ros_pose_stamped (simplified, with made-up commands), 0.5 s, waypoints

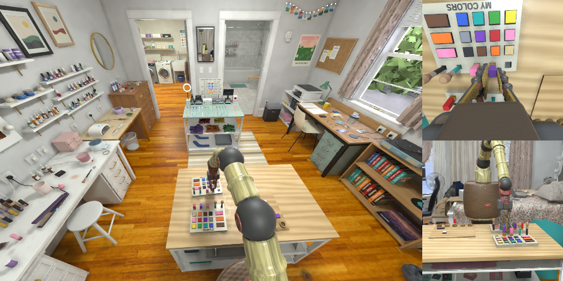R 714 -19 83, -1 0 -100, -12 -99 0, 19. Base. Camera 66 170 1092, 76 -20 -62, -25 -97 0
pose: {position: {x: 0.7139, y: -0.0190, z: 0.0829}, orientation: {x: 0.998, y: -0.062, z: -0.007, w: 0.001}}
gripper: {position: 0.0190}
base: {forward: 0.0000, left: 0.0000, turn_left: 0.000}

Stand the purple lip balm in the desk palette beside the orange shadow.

pose: {position: {x: 0.7147, y: -0.0192, z: 0.0798}, orientation: {x: 0.998, y: -0.063, z: -0.006, w: 0.001}}
gripper: {position: 0.0102}
base: {forward: -0.0001, left: 0.0000, turn_left: 0.000}
